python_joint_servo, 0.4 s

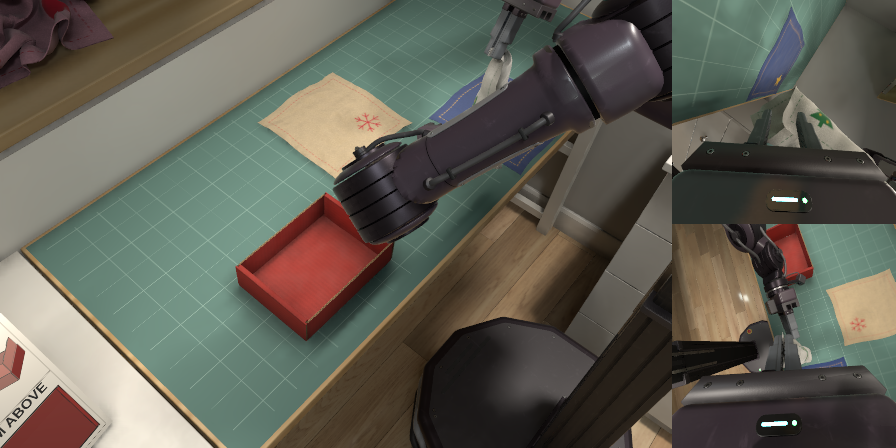R joints 66 56 -79 128 -63 -5 -99, 349 -54 325, 0 50 -86, 97 -22 -13, 3. L joints 39 40 -99 83 -5 31 -33, 351 -23 130, 0 -94 -34, 43 -31 85, 36. Torso joints 921. Base. Camera -25 783 979, 39 -47 -79, -74 -67 3
right.servo_j([1.146, 0.972, -1.373, 2.241, -1.095, -0.090, -1.736])
right.gripper.move(0.003)
left.servo_j([0.685, 0.690, -1.721, 1.445, -0.093, 0.534, -0.582])
left.gripper.move(0.036)
torso.move(0.921)
base.move(0.000, 0.000, 0.000)

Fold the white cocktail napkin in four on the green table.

right.gripper.move(0.000)
left.servo_j([0.681, 0.657, -1.716, 1.442, -0.090, 0.503, -0.585])
